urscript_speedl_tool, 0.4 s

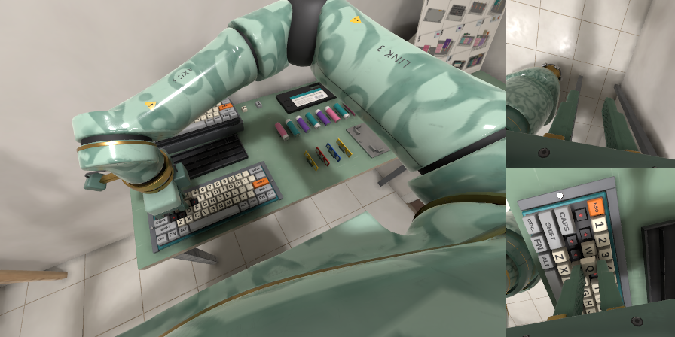R -161 384 137, 1 100 0, -40 0 91, 17. L -504 320 -43, 0 100 0, -41 0 91, 30. Base. Head -24 60. Camera 441, 0 87 50, 100 0 0

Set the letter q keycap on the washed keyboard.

speedl(in_tool([0.054, 0.004, 0.011, 0.00, -0.01, 0.02]), a=5) # right
rq_move(225) # right
speedl(in_tool([0.000, 0.000, 0.000, 0.00, 0.00, 0.00]), a=5) # left
rq_move(185) # left
set_base([0.000, 0.000, 0.000])
set_head([0.00, 0.00])
